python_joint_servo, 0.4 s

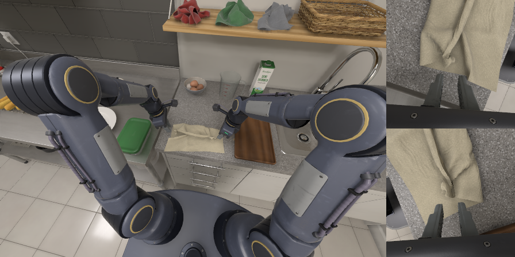R joints -35 34 -20 105 5 41 118, 447 -42 64, 7 23 -97, 97 -24 1, 23. L joints -18 23 -29 109 7 46 92, 436 222 62, 6 -23 -97, -96 -27 0, 22. Torso joints 541. Base. Head 11 54. Camera 45 15 635, 58 12 -81, 20 -98 0
right.servo_j([-0.613, 0.589, -0.347, 1.829, 0.091, 0.723, 2.057])
right.gripper.move(0.023)
left.servo_j([-0.311, 0.406, -0.504, 1.896, 0.124, 0.806, 1.599])
left.gripper.move(0.022)
torso.move(0.541)
base.move(0.000, 0.000, 0.000)
head.move(0.199, 0.937)

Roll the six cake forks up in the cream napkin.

right.servo_j([-0.694, 0.569, -0.391, 1.860, -0.023, 0.804, 2.061])
left.servo_j([-0.455, 0.330, -0.571, 2.013, -0.065, 0.795, 1.705])
